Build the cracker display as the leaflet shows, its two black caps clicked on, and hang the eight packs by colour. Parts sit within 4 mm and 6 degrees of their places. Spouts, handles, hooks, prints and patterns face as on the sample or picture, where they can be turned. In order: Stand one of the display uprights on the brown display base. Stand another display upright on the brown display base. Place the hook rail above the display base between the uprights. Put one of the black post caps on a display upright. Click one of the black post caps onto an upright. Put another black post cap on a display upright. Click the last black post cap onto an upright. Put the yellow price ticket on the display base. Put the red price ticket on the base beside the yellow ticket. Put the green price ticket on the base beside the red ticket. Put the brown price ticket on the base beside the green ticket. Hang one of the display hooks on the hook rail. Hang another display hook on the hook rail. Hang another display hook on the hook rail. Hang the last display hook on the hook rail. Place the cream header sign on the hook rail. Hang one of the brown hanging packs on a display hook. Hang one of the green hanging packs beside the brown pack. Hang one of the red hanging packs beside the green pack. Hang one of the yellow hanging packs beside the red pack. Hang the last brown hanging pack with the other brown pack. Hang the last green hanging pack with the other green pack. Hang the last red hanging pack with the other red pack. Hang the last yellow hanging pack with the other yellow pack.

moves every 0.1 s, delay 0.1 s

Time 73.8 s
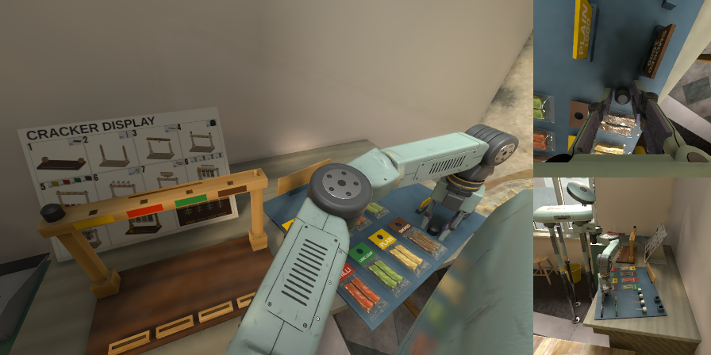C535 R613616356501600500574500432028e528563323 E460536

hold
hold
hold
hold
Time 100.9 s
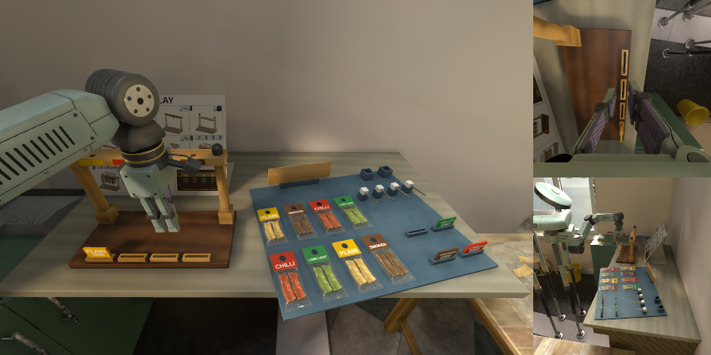C535 R453585334500600501504501400019e413542255 E480536

R555496502500498499500e507500535
R556497501e510500539
R557497501500499499500e514495539
R555498502500498500500e517498543
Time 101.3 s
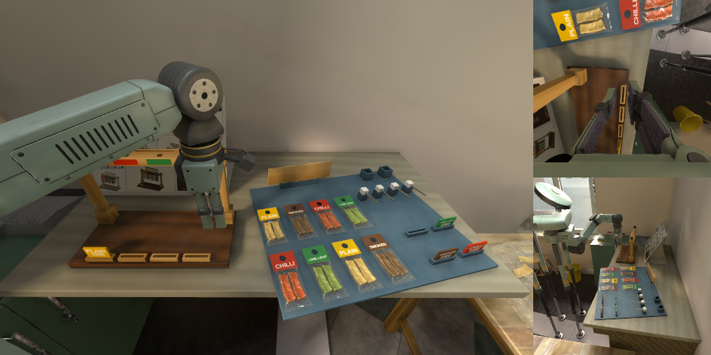C535 R477584335500600500506500400019e416542270 E480536

R555499501e520499544
R557500502500499499500e523504548
R556500502500498499500e527501545
R556500501e531504546
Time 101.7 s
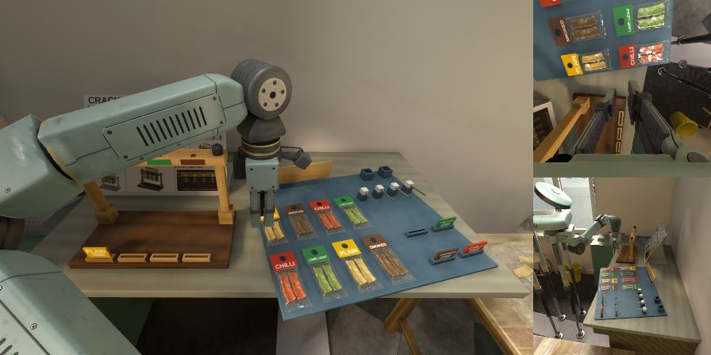C535 R501583335500600500508500400019e425541289 E480536

R555500501501498499500e536499541
R557500502e540501541
R555499502500498499500e542502537
R556500502e546501534
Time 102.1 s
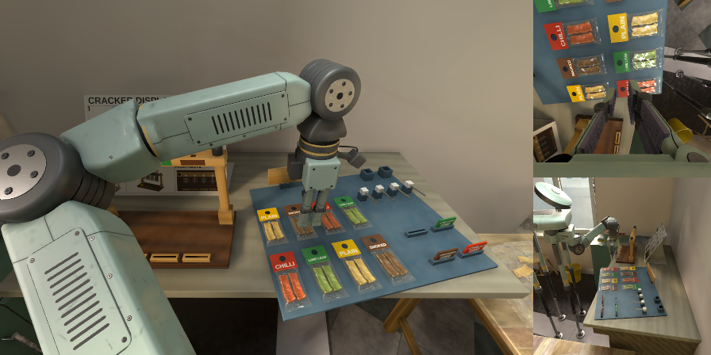C535 R524583336500600501511501401019e440541307 E480536

R555501502500499500500e548506533
R555501501501499500500e549505529
R557502501501498499500
R556503502
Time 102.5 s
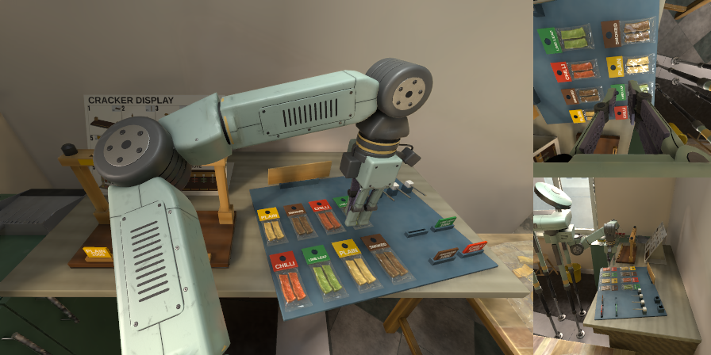C535 R548583336500600500513500401019e461542322 E480536

R555504502500498499500
R556504502e553506513
R556505502501499499500e556514513
R554506502501499500500e554512508
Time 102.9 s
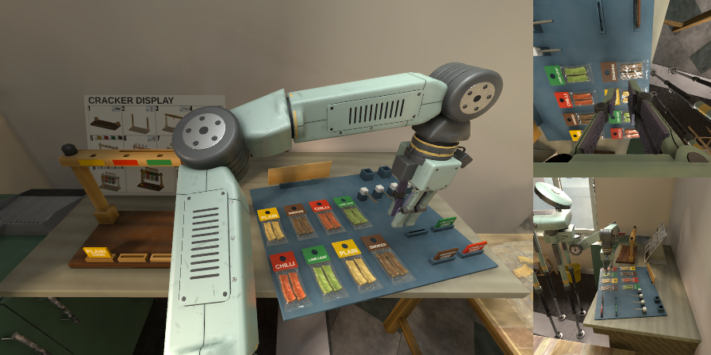C535 R572585337500600500516500401019e484542328 E480536

R554507502501498499500
R556507502501498499500
R555508503
R556508503501499499500
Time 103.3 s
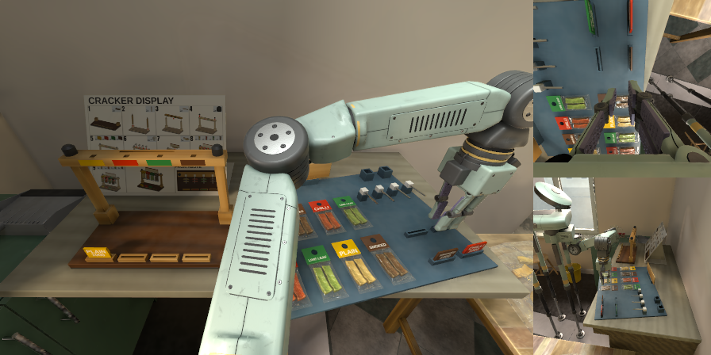C535 R593587337500600500517500402019e508546329 E480536

R554509503501499499500
R546513502501499499500
R538519502500499499500
R525524503
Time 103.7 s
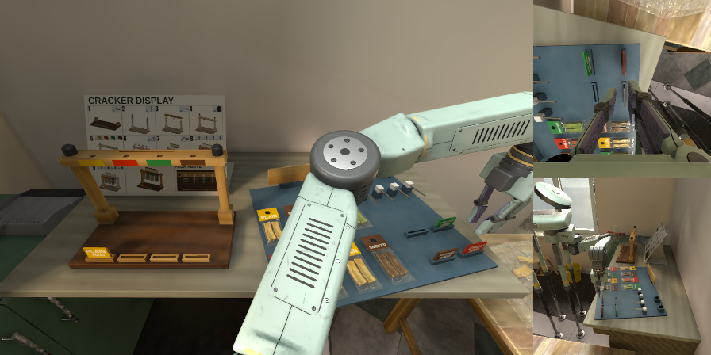C535 R618592337500600500519500402019e531550323 E480536

R512525503
R504521503501500499500
R500516501
R499508501
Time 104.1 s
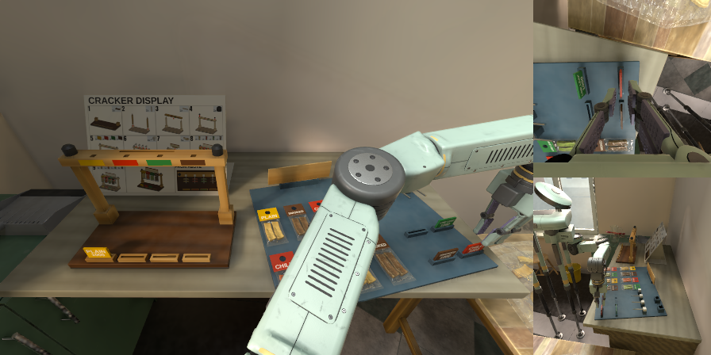C535 R625601338500600500520500402019e537555322 E480536

hold
hold
R500500500
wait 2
R501505500500499500500
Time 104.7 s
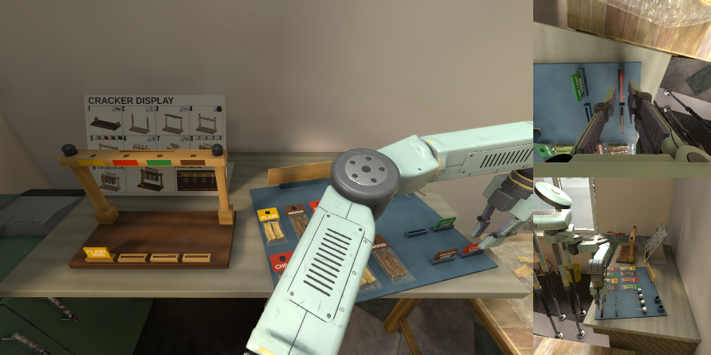C535 R625604338501600500520500402019e536556323 E480536

R501510501
R501516501500499500500
R501518501
R501516501
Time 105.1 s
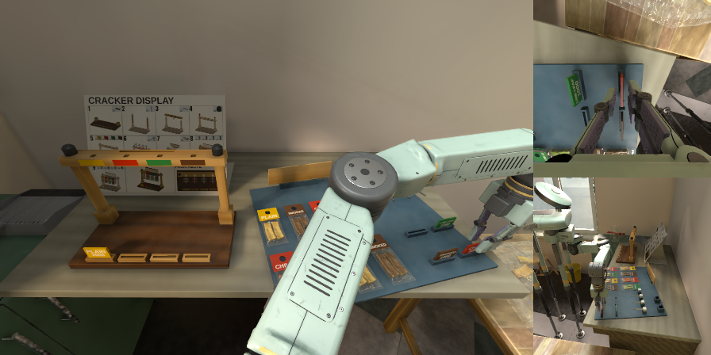C535 R625609338500600500521500402019e536558323 E480536

R500511501
R500506500
hold
hold
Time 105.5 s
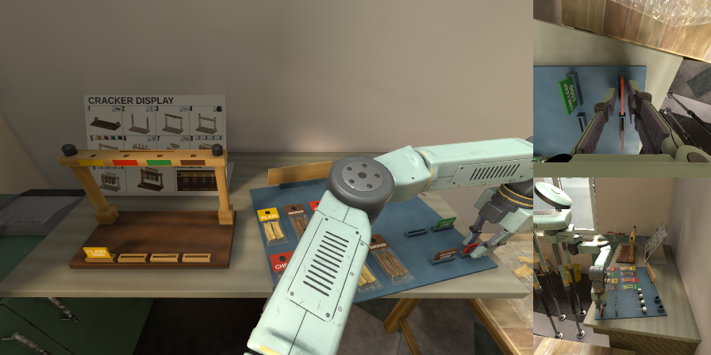C535 R625613339501600500521500402019e536560324 E480536

R500500500500500500481
hold
hold
hold
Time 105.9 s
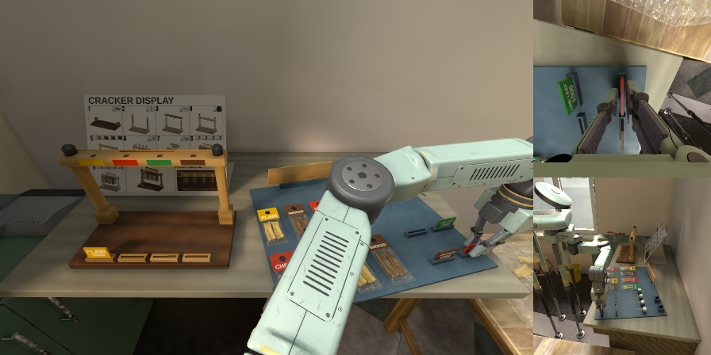C535 R625613339501600500521500402009e536560324 E480536

hold
hold
hold
hold
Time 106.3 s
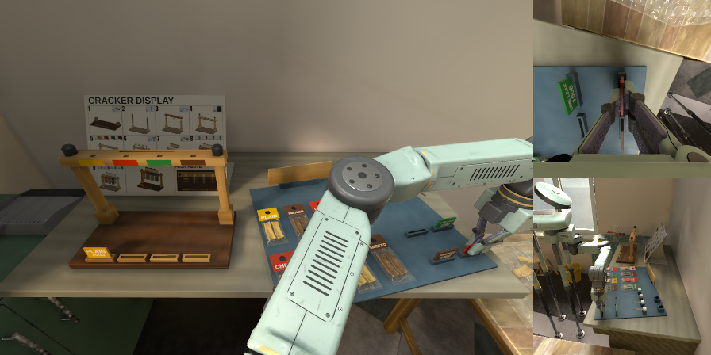C535 R625613339501600500521500402004e536560324 E480536

hold
hold
R500493500
R500484500
R498474500
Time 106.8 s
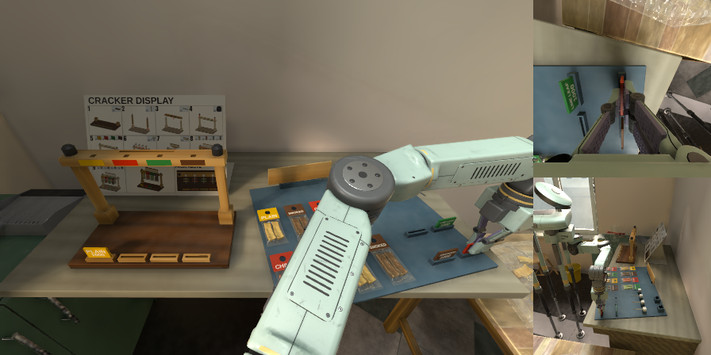C535 R625612339500600500521500402004e536560324 E480536

R493468500
R484468499
R473471499
R460477500
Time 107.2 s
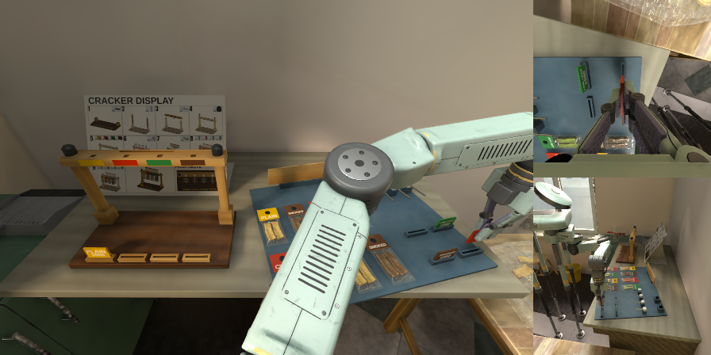C535 R621598338501600501521501402004e534554323 E480536

R451482499499501501500
R447486499499502501500
R447487499
R446489499499501501500
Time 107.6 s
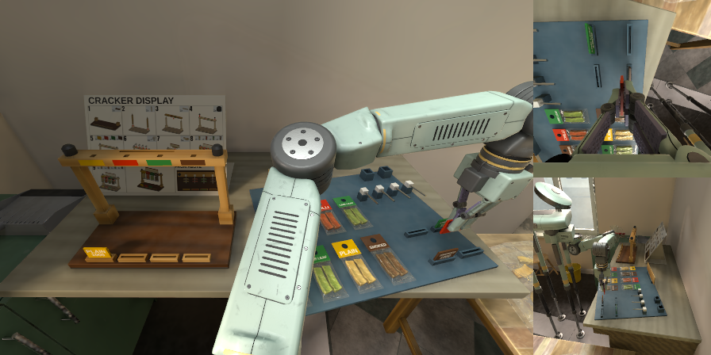C535 R600591338501600501520501402004e514548328 E480536

R444490498499502501500
R445492498
R444494499499502501500
R443496499
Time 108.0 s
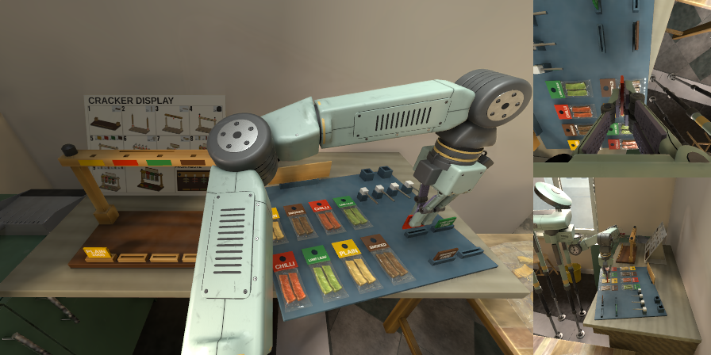C535 R577587337501600501518501402004e492545329 E480536

R445498499499502500500
R445499499499502500500e449509491
R444499498499502501500e450511488
R443498498499502501500
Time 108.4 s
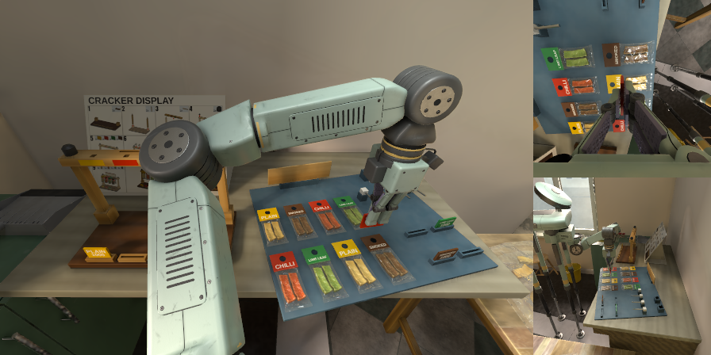C535 R554585337501600501515500401004e469546326 E480536

R445498499500503501500
R443499499
R443499499499502500500e453506471
R444499499499502500500e455500465
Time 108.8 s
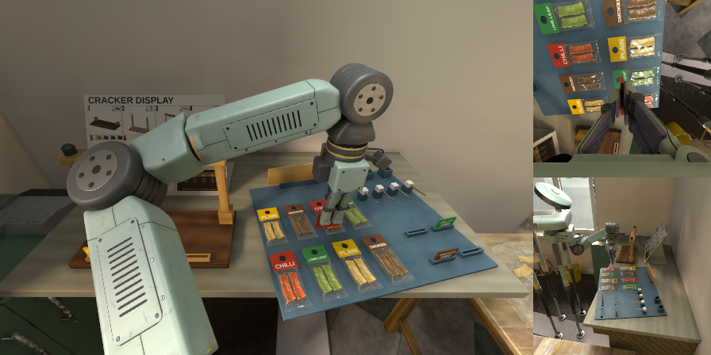C535 R530585336501600501512501401004e448550318 E480536

R444498499499503501500e458501463
R444498499e460498458
R445499499500502500500e465499457
R444498499500502500500e467496452
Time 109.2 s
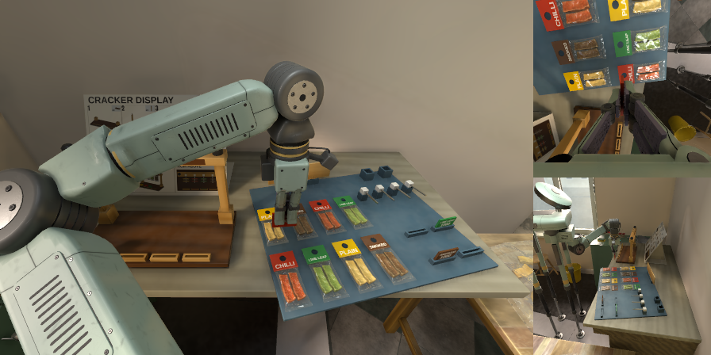C535 R506584336501600500509500400004e430551302 E480536

R445499498500503501500e473499455
R444499498e477495452
R445499499500502500500e480499455
R445500499500502500500e485496456
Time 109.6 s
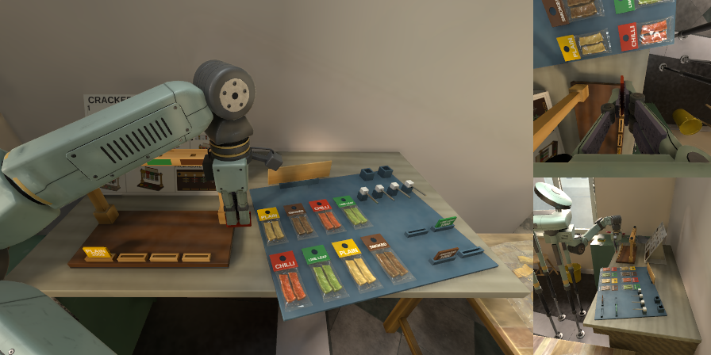C535 R483583335501600500505500400004e417550282 E480536

R445503499500502501500e487502461
R445505499500502501500e491501464
R445507499e493500464
R445508498500501500500e493506469
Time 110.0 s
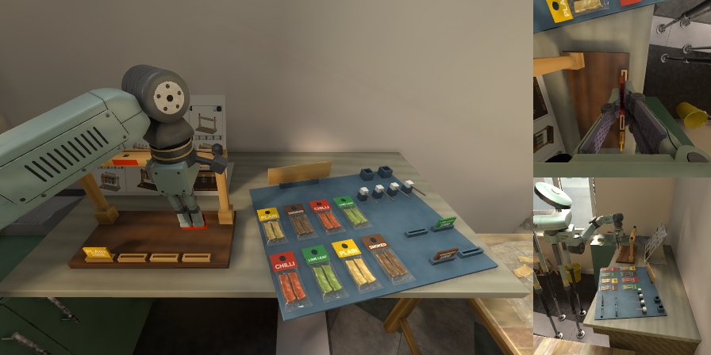C535 R459585334501600500502500400004e411551265 E480536

R446510498500501501500e495505472
R446512499500501501500e498500475
R447513499500501501500e498502479
R455517499e495513485
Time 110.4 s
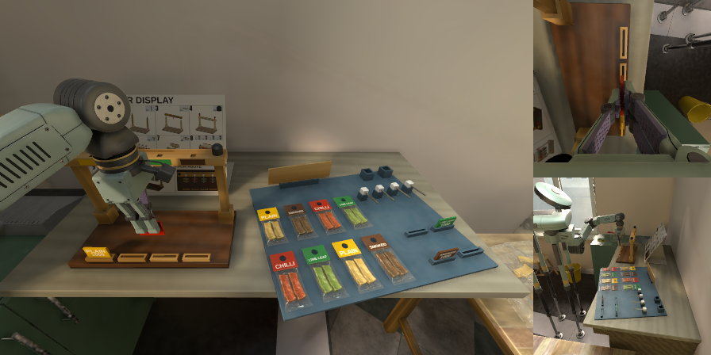C535 R436589334501600500501500400004e409552252 E480536

R464523499e495515489
R477526500500501501500e499503490
R488526500e501497491
R496521500
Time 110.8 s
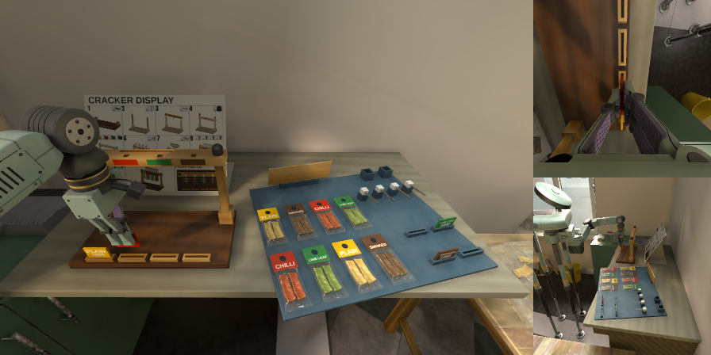C535 R423598333501600500500500400004e407556247 E480536

R499515500
R500508500
hold
hold
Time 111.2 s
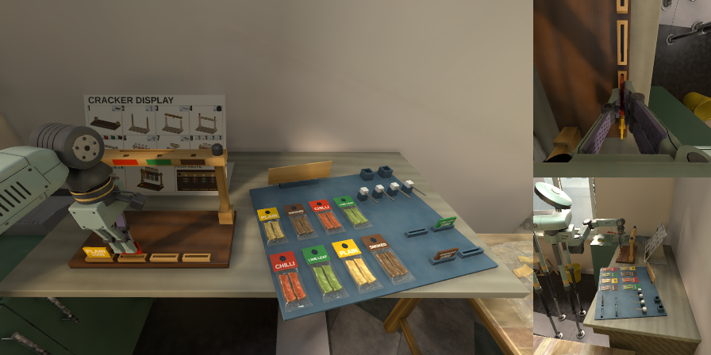C535 R422605333500600500499500400004e407557245 E480536

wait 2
R500503500
R499507500
R499509500
R500509500
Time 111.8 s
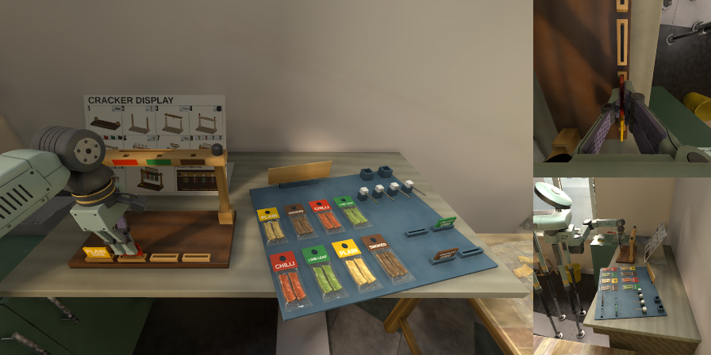C535 R422606333500600500499500400004e407557245 E480536

R500508500
R500506500
R500503500501501500500
hold
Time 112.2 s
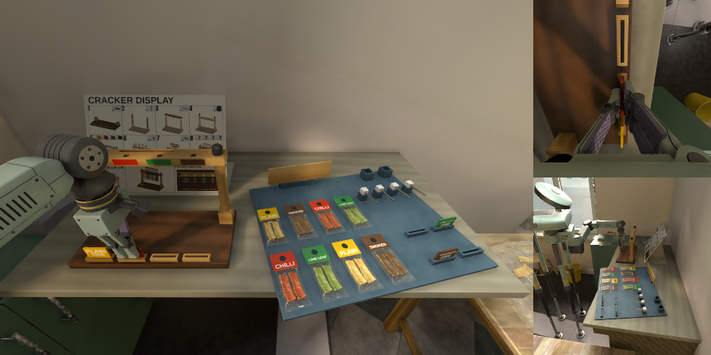C535 R422609333500600500499500400004e407559245 E480536

hold
hold
R500500500500500500513
hold
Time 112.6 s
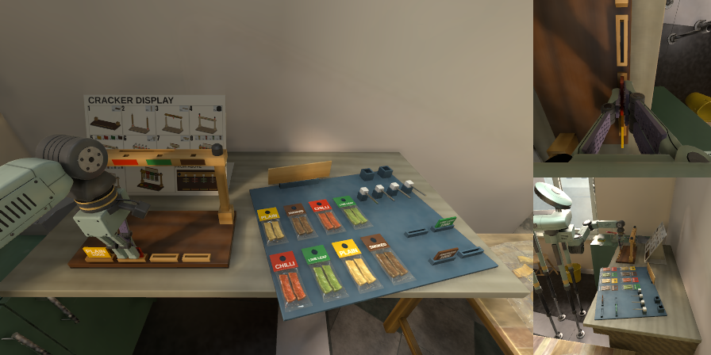C535 R422609333500600501499501400004e406559244 E480536

hold
hold
hold
hold
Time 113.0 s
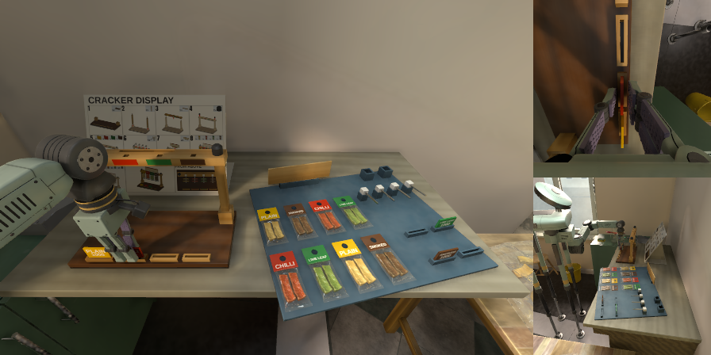C535 R422609333500600501499501400019e406559244 E480536

R500498500
R500494500
R500491500
R500490500
R500493500
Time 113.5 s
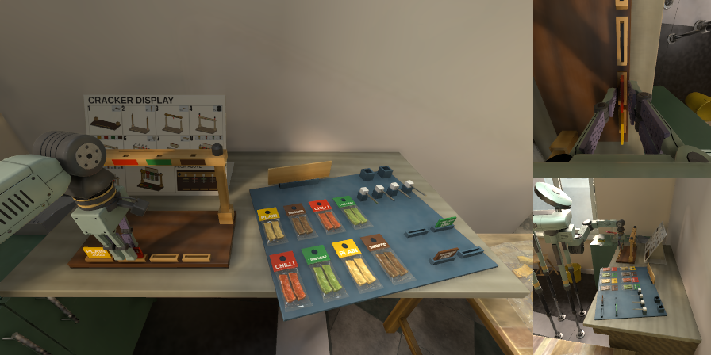C535 R422607333500600501499501400019e407558245 E480536

hold
R500499500
hold
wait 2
R500493500
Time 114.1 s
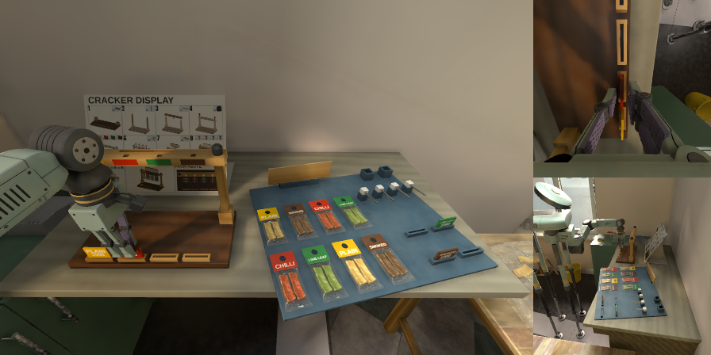C535 R422605333500600501499501400019e407557245 E480536

R501485500
R505475501
R512471502499499500500
R525473503
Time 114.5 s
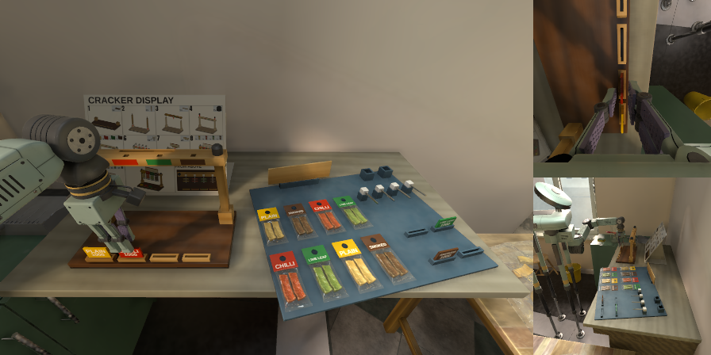C535 R423599333500600501499501400019e408555245 E480536

R537479505500499500500
R547485506500499500500
R553489507500498500500
R554492507500498500500
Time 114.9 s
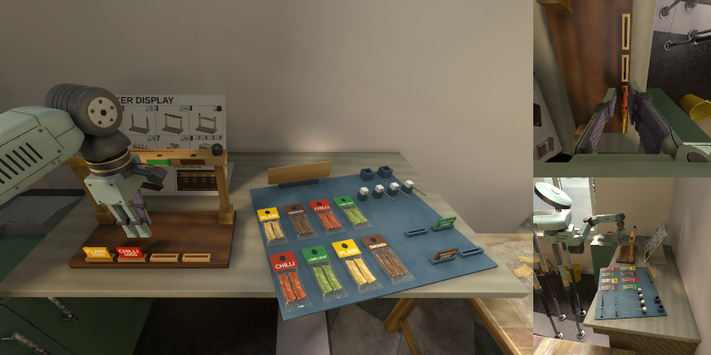C535 R437590335500600500500500400019e410548251 E480536

R555492507e508490528
R554493507500498499500e507497533
R556494507500498499500e509497537
R557494507e510501542
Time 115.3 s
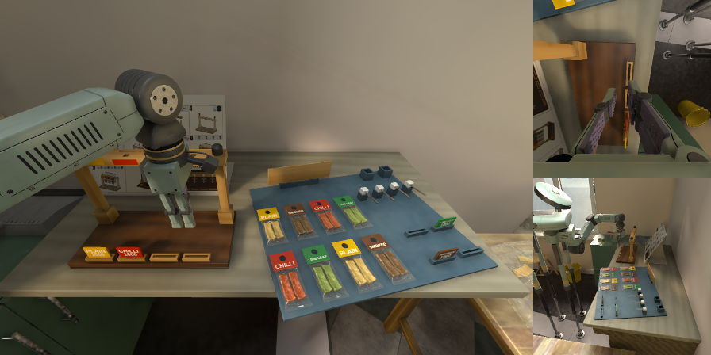C535 R460586338500600500503500400019e414543263 E480536

R555495507500498499500e514498541
R556496508500498499500e517500544
R556497508500498500500e521499545
R556497507e524498543
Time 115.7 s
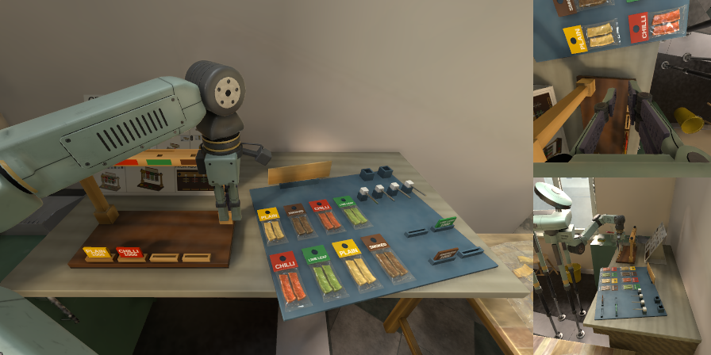C535 R484584341500600500506500400019e420542280 E480536

R556498507500498499500e527502545
R555499507e530501542
R555500508500498499500e534497537
R555500507501498500500e537503539
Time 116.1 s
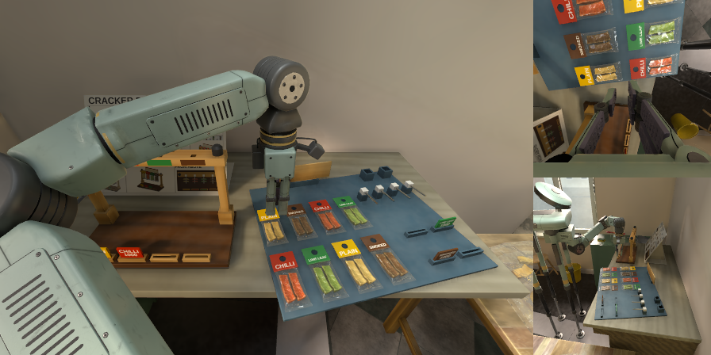C535 R508583344500600500508500400019e432542299 E480536

R557500507501498499500e541504538
R556500508500498499500
R556500508e546501530
R555500507501498500500e547508530
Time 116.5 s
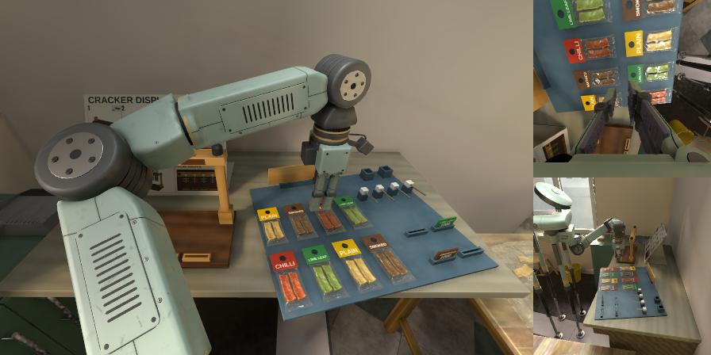C535 R532583347500600500512500401019e450541314 E480536

R556502507e549506525
R556503507501498499500
R555502507501498499500
R555503508
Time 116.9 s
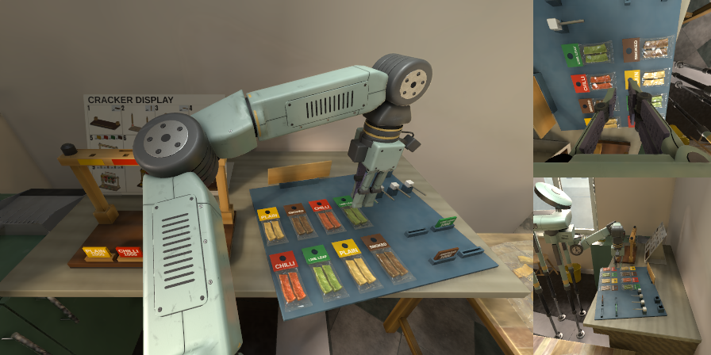C535 R556584350500600500514500401019e471543325 E480536

R557505508500498499500
R555506508
R555507508501498499500
R554508508
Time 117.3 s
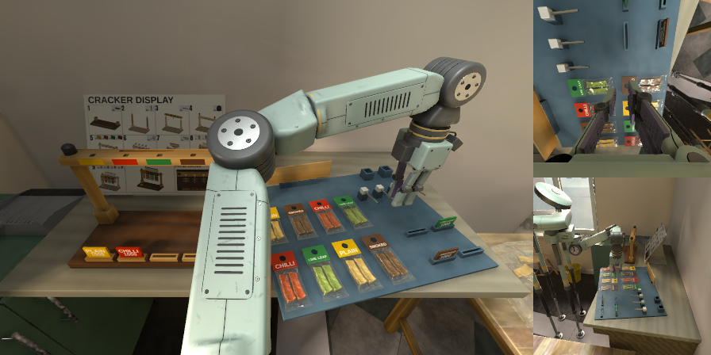C535 R579585353500600499517499401019e495543329 E480536

R555508508501499499500
R555508508501498499500
R554510508
R547514507501499500500
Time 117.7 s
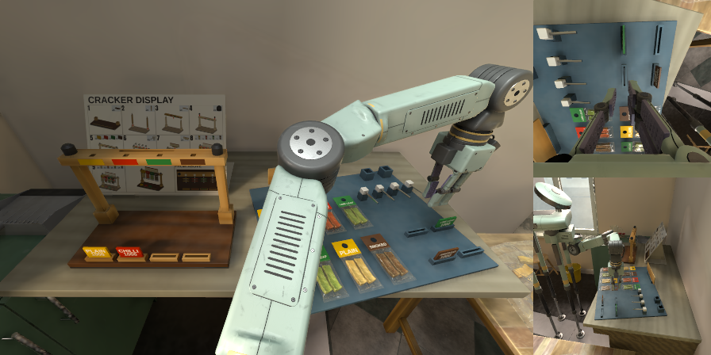C535 R603589356500600500519500402019e520547327 E480536

R538520506501499500500
R524524506
R513526504
R504522503
